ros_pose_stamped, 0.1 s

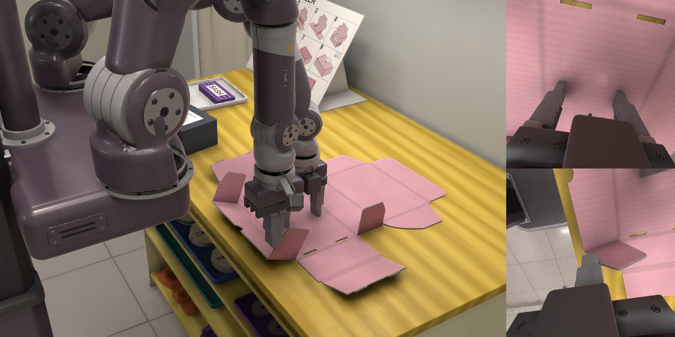R 305 -120 76, 0 0 -100, 100 2 0, 0. L 437 -11 15, 0 0 -100, -100 -1 0, 70. Base. Camera -151 -862 737, 42 75 -51, 87 -49 -1
right_pose: {position: {x: 0.3046, y: -0.1200, z: 0.0758}, orientation: {x: -0.699, y: -0.716, z: 0.001, w: 0.001}}
right_gripper: {position: 0.0000}
left_pose: {position: {x: 0.4370, y: -0.0114, z: 0.0149}, orientation: {x: 0.712, y: -0.702, z: 0.002, w: 0.001}}
left_gripper: {position: 0.0697}
base: {forward: 0.0000, left: 0.0000, turn_left: 0.000}

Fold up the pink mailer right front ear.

right_pose: {position: {x: 0.3348, y: -0.1185, z: 0.0862}, orientation: {x: -0.699, y: -0.716, z: -0.002, w: -0.003}}
left_pose: {position: {x: 0.4332, y: -0.0099, z: 0.0033}, orientation: {x: 0.711, y: -0.703, z: 0.000, w: 0.003}}
left_gripper: {position: 0.0698}
base: {forward: 0.0000, left: -0.0001, turn_left: 0.000}
